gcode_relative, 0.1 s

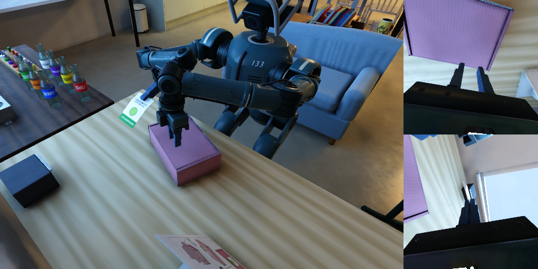R 531 -93 218, 94 4 -34, 34 2 94, 0. L 544 68 152, 1 0 -100, 28 96 0, 30. Base. Camera 870 500 671, -53 -51 -68, -71 71 2

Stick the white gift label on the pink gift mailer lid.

T1 G91 G1 X-18.6 Y7.2 Z-4.5 A0.1 B-0.2 C-2.3 S0.0
